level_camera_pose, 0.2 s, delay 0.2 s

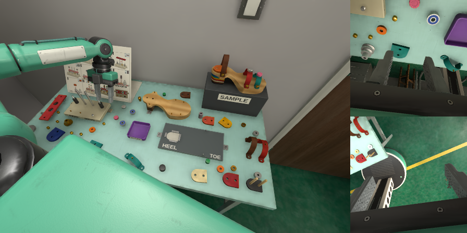R 569 143 129, 0 100 0, 89 0 -46, 110. L -309 504 493, -12 90 -41, 96 1 -27, 48. Base. Head 27 52. Camera 664, 0 79 61, 100 0 0
R642536282500600500589500454110 L423626373488590459596501473048 B500500500 E500500

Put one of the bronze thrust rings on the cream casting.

L446629363487590458596500472048
